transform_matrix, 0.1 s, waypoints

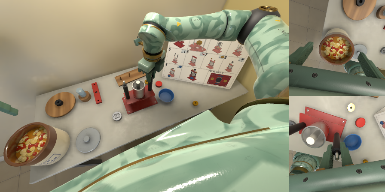R 402 -195 185, 0 0 -100, 44 -90 0, 18. L 422 343 253, 0 1 -100, 0 -100 -1, 110. Base. Head -26 60. Camera 124 -29 584, 45 -22 -87, -43 -90 0
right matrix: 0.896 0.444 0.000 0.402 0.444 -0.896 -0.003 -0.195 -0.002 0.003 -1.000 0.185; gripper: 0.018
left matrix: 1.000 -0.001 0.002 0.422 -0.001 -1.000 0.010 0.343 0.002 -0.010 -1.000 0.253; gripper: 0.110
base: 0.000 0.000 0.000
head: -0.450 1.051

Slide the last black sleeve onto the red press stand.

right matrix: 0.896 0.445 0.000 0.402 0.445 -0.896 0.001 -0.195 0.000 -0.001 -1.000 0.179; gripper: 0.000
left matrix: 1.000 0.000 -0.001 0.421 0.000 -1.000 0.000 0.344 -0.001 0.000 -1.000 0.253
head: -0.443 1.047
